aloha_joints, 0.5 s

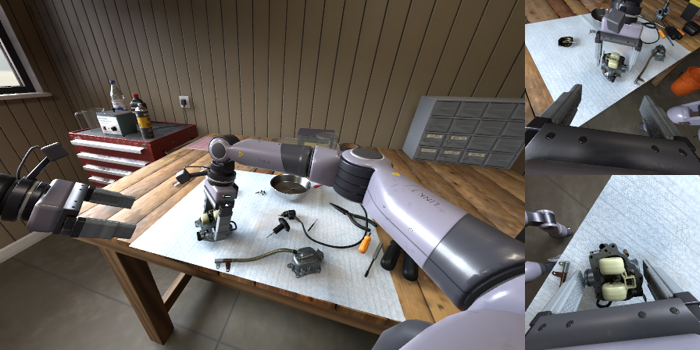R joints 91 23 -89 66 -78 83 -50, 551 -114 46, -2 25 -97, 100 5 -1, 94. L joints 112 30 -120 76 -13 50 -75, 544 57 146, 5 -82 -57, -100 -5 0, 94. Torso joints 370. Camera 139 -43 403, 78 -41 -47, -47 -88 0
[1.950, 0.532, -2.090, 1.324, -0.227, 0.865, -1.311, 1.00, 1.593, 0.402, -1.546, 1.156, -1.367, 1.448, -0.873, 1.00, 0.370]

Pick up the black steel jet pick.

[1.950, 0.531, -2.090, 1.325, -0.228, 0.864, -1.310, 1.00, 1.713, 0.468, -1.534, 1.211, -1.343, 1.568, -0.681, 0.81, 0.370]
